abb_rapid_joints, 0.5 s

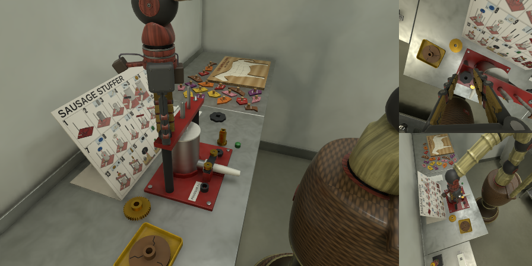R joints -29 7 29 90 0 55 167, 513 271 230, -1 0 -100, 67 -74 0, 43. Torso joints 261. Camera 185 618 560, 45 -68 -58, -83 -56 2
MoveAbsJ [-29.1,6.5,28.5,90.1,0.1,54.9,166.8], vmax, fine, tool0;
g_MoveTo 43.0;
Set_torso [261.0];

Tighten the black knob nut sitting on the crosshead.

MoveAbsJ [-29.0,6.8,28.5,90.0,0.4,55.2,114.9], vmax, fine, tool0;
